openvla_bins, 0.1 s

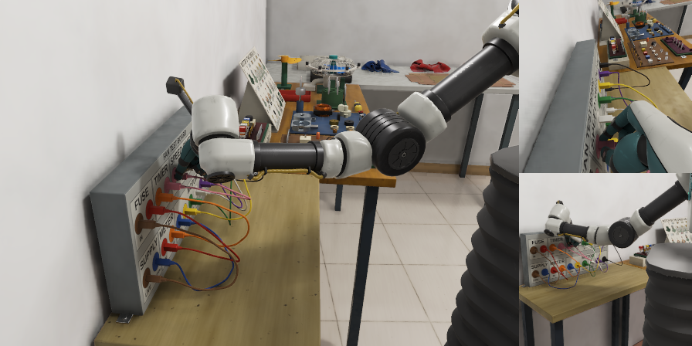R -165 -2 855, -66 59 46, 41 -23 88, 0, tips 7 43 122, 16 61 127, 7 45 63, -11 43 56, -22 42 51. Base. Camera 532, 0 -91 -42

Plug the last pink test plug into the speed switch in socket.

133 128 129 128 128 128 0 128 128 128 128 128 128 128 128 128 128 128 128 128 128 128 128 128 128
